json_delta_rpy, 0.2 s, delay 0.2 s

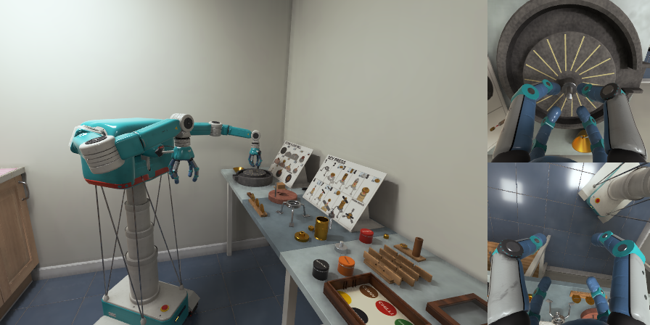R 415 -185 253, 0 0 -100, 0 100 0, 79, tips 0 -46 123, 46 0 123, 0 46 123, -46 0 123. L 486 639 122, 1 0 -100, -19 -98 0, 35, tips 0 24 123, 24 0 123, 0 -25 122, -25 0 123. Base. Camera 906 -955 532, -29 93 -23, 95 31 2

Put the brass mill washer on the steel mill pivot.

{"left": {"position": {"x": -0.2, "y": 0.0, "z": 4.0}, "rotation": {"roll": 0.0, "pitch": -0.1, "yaw": -0.1}, "grip": 0.29}}
